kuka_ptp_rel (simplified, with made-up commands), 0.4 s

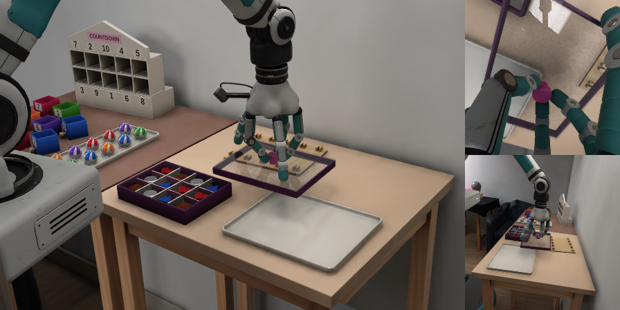R joints 21 34 102 0 44 17, 566 -195 84, 0 -1 -100, 79 -61 1, 19, tips 0 -17 147, 94 -30 143, 10 14 147, -11 14 147, -94 -30 143. Torso joints 661. Camera -480 -670 613, 80 43 -42, 46 -89 -4

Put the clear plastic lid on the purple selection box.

PTP_REL {A1 -7.72, A2 -8.52, A3 14.39, A4 0.64, A5 -5.91, A6 8.28}
GRIP(4.0)
